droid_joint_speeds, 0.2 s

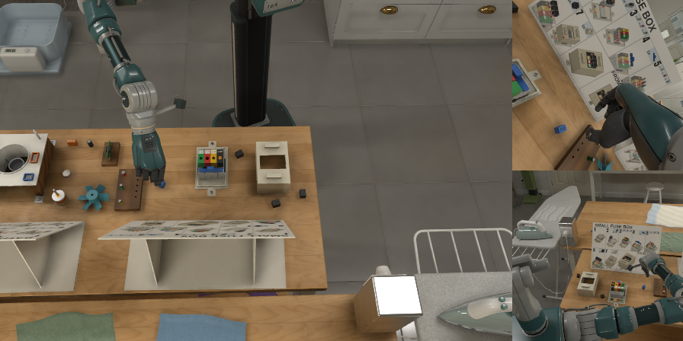R joints 41 100 -53 104 72 -41 14, 466 -519 113, 3 -22 -97, 100 0 3, 21, tips 15 22 124, 15 72 126, 6 43 74, -10 41 66, -22 40 59. Torso joints 694. Base. Camera 1096 -512 1172, -44 21 -87, 38 92 2

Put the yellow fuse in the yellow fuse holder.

[-0.04, -0.23, 0.07, -0.13, -1.16, -0.76, 1.52, 0.78, 0.000, 0.000, 0.000, 0.000, 0.000, 0.000, 0.000, 0.000, 0.000, 0.000, 0.000, 0.000, 0.003, -0.005, 0.008, 0.000, 0.000, 0.000, 0.00]
